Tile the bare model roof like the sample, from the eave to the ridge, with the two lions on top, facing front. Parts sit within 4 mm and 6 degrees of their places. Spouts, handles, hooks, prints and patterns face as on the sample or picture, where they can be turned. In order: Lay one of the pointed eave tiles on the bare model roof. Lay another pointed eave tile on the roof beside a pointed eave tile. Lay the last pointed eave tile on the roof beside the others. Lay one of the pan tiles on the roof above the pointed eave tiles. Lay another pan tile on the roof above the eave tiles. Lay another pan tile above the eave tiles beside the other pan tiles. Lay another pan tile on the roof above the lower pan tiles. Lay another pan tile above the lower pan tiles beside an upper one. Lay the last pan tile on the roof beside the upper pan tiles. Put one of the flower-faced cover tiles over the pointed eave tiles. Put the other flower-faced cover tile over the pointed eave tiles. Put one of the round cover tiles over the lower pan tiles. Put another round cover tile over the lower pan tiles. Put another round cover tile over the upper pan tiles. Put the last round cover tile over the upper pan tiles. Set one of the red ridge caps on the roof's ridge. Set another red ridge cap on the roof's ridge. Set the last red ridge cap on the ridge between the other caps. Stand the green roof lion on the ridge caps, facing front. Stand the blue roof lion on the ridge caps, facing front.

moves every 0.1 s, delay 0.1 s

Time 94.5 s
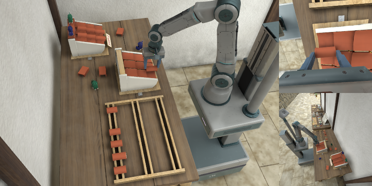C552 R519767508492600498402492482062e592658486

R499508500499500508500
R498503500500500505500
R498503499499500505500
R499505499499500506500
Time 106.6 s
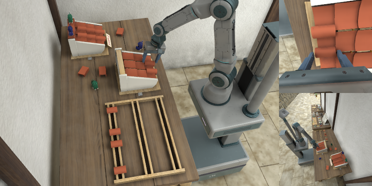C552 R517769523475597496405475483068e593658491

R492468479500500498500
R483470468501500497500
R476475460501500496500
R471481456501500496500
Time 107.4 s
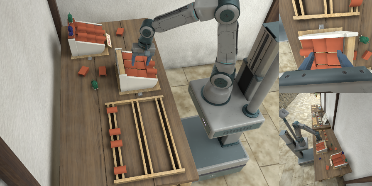C552 R501752495484599497403484483068e590658486

R467501454500500497500
R467505455500500496500
R467508453500500496500
R468513454500500497500
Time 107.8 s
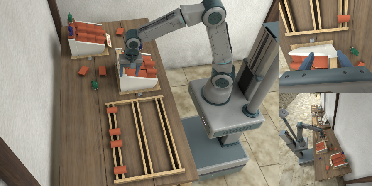C552 R486752473491600498402491483068e570665485

R469517456501500497500
R470524459501500496500
R473531463500500496500
R480535473500500497500
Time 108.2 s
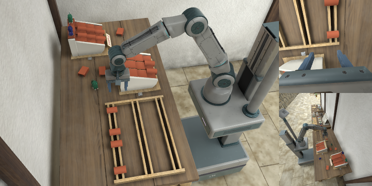C552 R473761454497600499402497483068e552676479

R487535482
R493529490500500499500
R497522496
R499514498
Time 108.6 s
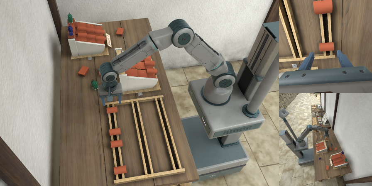C552 R468773448500600499402500483068e545682475

R500508499
hold
R500501501
hold
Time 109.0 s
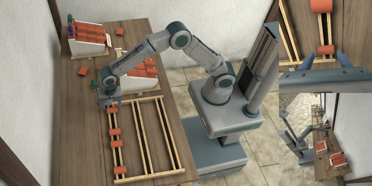C552 R468777447500600499401500483068e543683475

hold
R500505500
R499510500500499501500e496504504
R499512500e496504504
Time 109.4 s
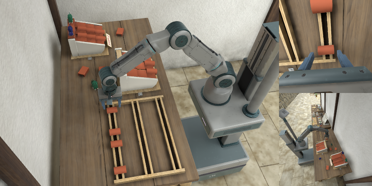C552 R468779447499600499402499483068e543684475

R500510501
R500506500
R500504500
hold
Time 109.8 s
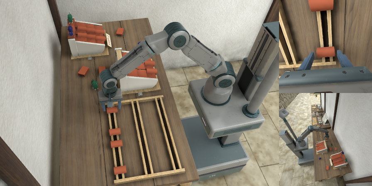C552 R467782447499600499402499482068e542685476

hold
R500500500500500500474
hold
hold
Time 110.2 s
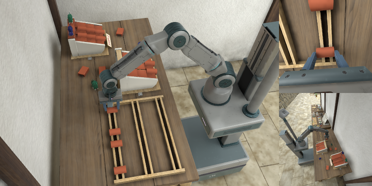C552 R467783447499600499402499482053e542685476

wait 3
R500491500
R500480501
R502468503
R504460506500500501500
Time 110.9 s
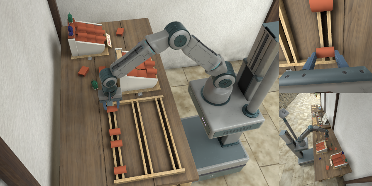C552 R467779447499600499402499482054e543684476

R507455513499500502500
R511453520499500503500
R516458528500500503500
R520464534500500503500
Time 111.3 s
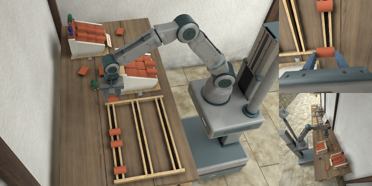C552 R470761453496600498402496482054e552675479

R524473539499500503500
R526480543499500503500
R527488545500500503500
R528494546500500502500
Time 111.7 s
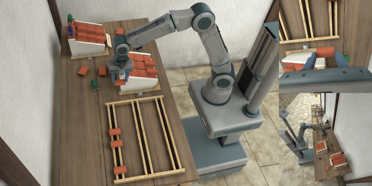C552 R480749469491600497402490482054e568666484

R529500546500500502500
R529504545500500503500
R530510543500500503500
R530515541499501503500
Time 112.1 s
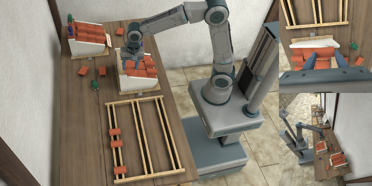C552 R491748488486599497403486482054e582661487

R526520533
R522522525500500502500
R516521515
R511517508
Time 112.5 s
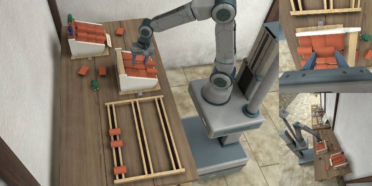C552 R502756503483598497403482482054e589659488

R506512503
R503507501
hold
R500501500
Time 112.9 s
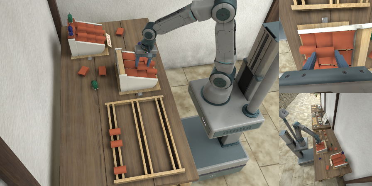C552 R506762505482598497403482482054e589659489

hold
hold
R501503501
R502507501
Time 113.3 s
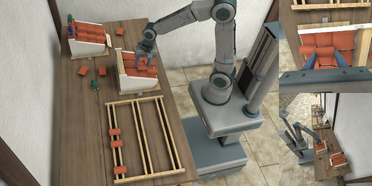C552 R506762505482598497403482482054e589659489

R502509500
R500507500
R498504500499500501500
R497502499499500502500
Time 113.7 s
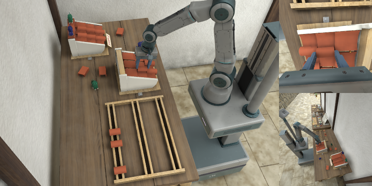C552 R506765505482598497403482482054e588659490

R498503499499500504500
R499504499499500506500
R500503500
R500501500500500502500
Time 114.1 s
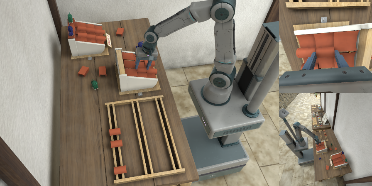C552 R505767505476597495405476483054e588659490

hold
hold
R501500500500500500510
R500500500500500500506
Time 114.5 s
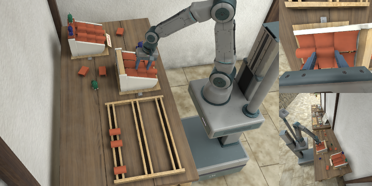C552 R505767505475597495405475483054e589659490

R500500500
hold
hold
hold
R502491499
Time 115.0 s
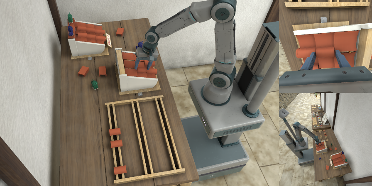C552 R505767505475597495405475483060e589659490

R503482496
R501476486500500499500
R496475474500500498500
R490481462501500497500
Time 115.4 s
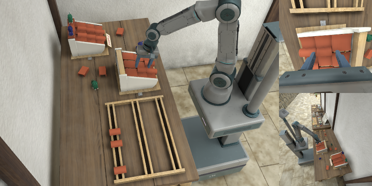C552 R505758499476597495404476483060e594658486

R486490454501500496509
R482499450501500496500
R481503449500500496500
R481506450500500496500e472507500
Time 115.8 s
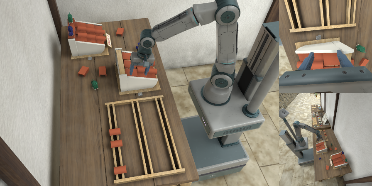C552 R499756479482598497403482483069e588659484

R480508450500500496500e469509499
R480510451501500496500e466511496
R480511450501500497500
R480512452500500497500
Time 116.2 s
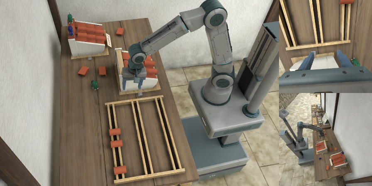C552 R492759460488599498402487482069e577662483

R480513452500500496500
R480515453501500496500
R480516452501500496500
R481516453500500497500
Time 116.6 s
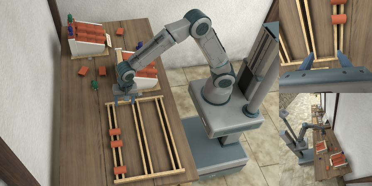C552 R484765440493600499402493483069e561670477

R481517455500500497500
R483518460500500497500
R485518466500500498500
R489515475500500499500
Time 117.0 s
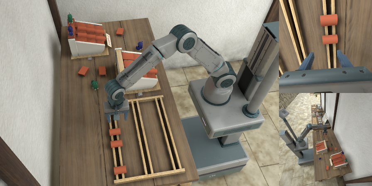C552 R476772421499600499402499483069e548681467

R493512484
R496509492
R498506496
hold
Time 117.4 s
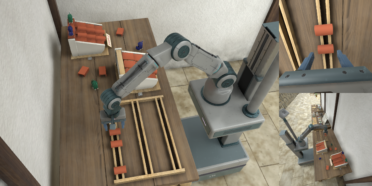C552 R473777415499600499402499483069e542688461

hold
hold
R501505501
R501510501
R500511501
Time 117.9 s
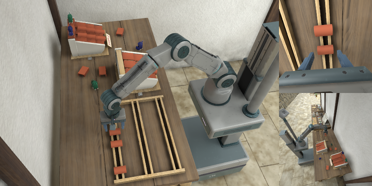C552 R474779415499600499402499483069e542688461

R500509500
R500506500e496503504
R500503500e496503504
R500501501e498501502
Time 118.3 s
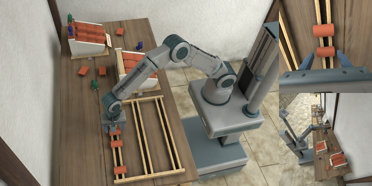C552 R474782415499600499402499483069e540689461

hold
R500500500
R500500501499500499474
R500500500
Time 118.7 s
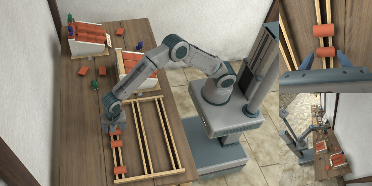C552 R474783415499600499402499483066e540689462

R500500500500500500500
hold
R500500500
hold
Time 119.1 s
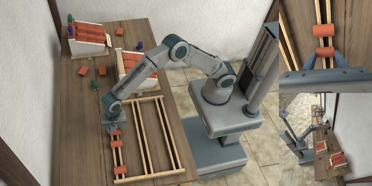C552 R474783415500600499402499483053e540689462

hold
R500491501
R500481503
R502470509
R503464516500500501500
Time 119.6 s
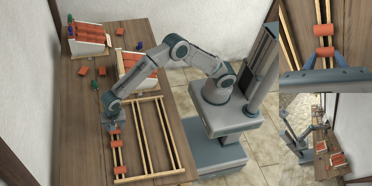C552 R474777416500600499402499483053e542686463

R506462526500500502500
R508463535
R509468543500500502500
R510473547500500502500
